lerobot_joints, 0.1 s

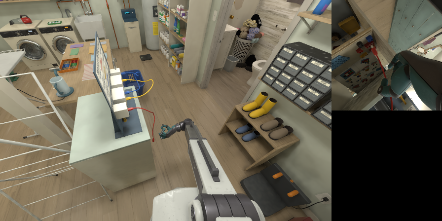R joints 0 59 162 72 -95 131, 585 221 821, 37 93 -2, -87 34 -35, 15, tips 17 24 104, 18 72 105, 6 36 86, -9 31 79, -18 32 70. Torso joints 704. Base. Head 0 49. Camera 32 171 1682, 66 0 -75, 0 -100 0
{"j1.pos": 0.1, "j2.pos": 59.4, "j3.pos": 162.3, "j4.pos": 71.9, "j5.pos": -94.6, "j6.pos": 131.0, "grip.pos": 16, "thumb_x.pos": 17.1, "thumb_y.pos": 23.8, "thumb_z.pos": 104.0, "index_x.pos": 17.5, "index_y.pos": 71.9, "index_z.pos": 105.0, "middle_x.pos": 6.5, "middle_y.pos": 36.0, "middle_z.pos": 86.3, "ring_x.pos": -8.8, "ring_y.pos": 31.4, "ring_z.pos": 78.7, "little_x.pos": -18.2, "little_y.pos": 32.0, "little_z.pos": 70.1, "t1.pos": 704.3, "forward.pos": 0.0, "left.pos": 0.0, "turn_left.pos": 0.0, "pan.pos": 0.0, "tilt.pos": 48.7}

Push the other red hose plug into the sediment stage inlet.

{"j1.pos": -0.2, "j2.pos": 56.7, "j3.pos": 165.3, "j4.pos": 75.3, "j5.pos": -93.1, "j6.pos": 137.0, "grip.pos": 16, "thumb_x.pos": 17.1, "thumb_y.pos": 23.6, "thumb_z.pos": 104.0, "index_x.pos": 17.5, "index_y.pos": 71.9, "index_z.pos": 104.9, "middle_x.pos": 6.5, "middle_y.pos": 36.1, "middle_z.pos": 86.5, "ring_x.pos": -8.9, "ring_y.pos": 31.4, "ring_z.pos": 77.4, "little_x.pos": -17.9, "little_y.pos": 32.0, "little_z.pos": 70.3, "t1.pos": 704.3, "forward.pos": 0.0, "left.pos": 0.0, "turn_left.pos": 0.0, "pan.pos": 0.0, "tilt.pos": 48.6}
